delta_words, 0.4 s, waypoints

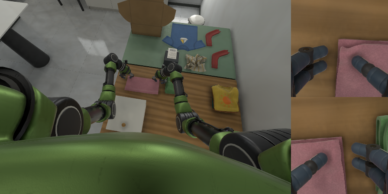R 114 840 462, -1 99 11, 99 3 -15, 33, tips 0 -25 145, 12 24 146, -12 24 146. L -153 840 503, 2 100 9, 98 0 -19, 33, tips 0 26 146, 12 -24 146, -12 -24 146. Base. Camera 871, 0 93 36, 100 0 0

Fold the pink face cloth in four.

R right 2 up 33 near 11 close 1t500500500i500500500m500500500 L left 3 up 29 near 11t500500500i500499500m500500500 B500500500
